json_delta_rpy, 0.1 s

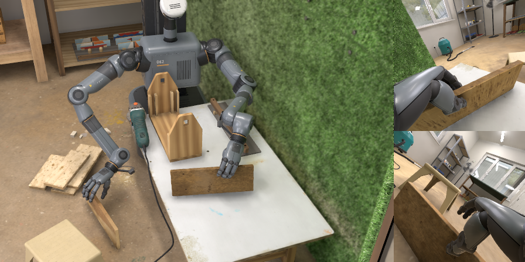R 537 -451 142, 32 -41 -86, 56 -65 52, 75, tips 17 2 124, 28 93 125, 6 93 125, -17 92 121. L 797 48 413, 4 -38 -92, -95 29 -16, 10, tips 17 -32 124, 25 -58 124, 6 -57 124, -13 -56 121. Base. Camera 2218 -427 1711, -78 20 -59, 24 97 1

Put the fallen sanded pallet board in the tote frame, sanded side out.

{"right": {"position": {"x": 2.6, "y": 0.0, "z": 1.2}, "rotation": {"roll": 1.4, "pitch": 1.7, "yaw": -0.4}, "grip": 0.71, "thumb": {"thumb_x": 0.0, "thumb_y": 1.0, "thumb_z": -0.2}, "middle": {"middle_x": 0.0, "middle_y": -1.6, "middle_z": 0.0}, "ring": {"ring_x": 0.2, "ring_y": -2.7, "ring_z": 0.0}}, "left": {"grip": 0.00}}
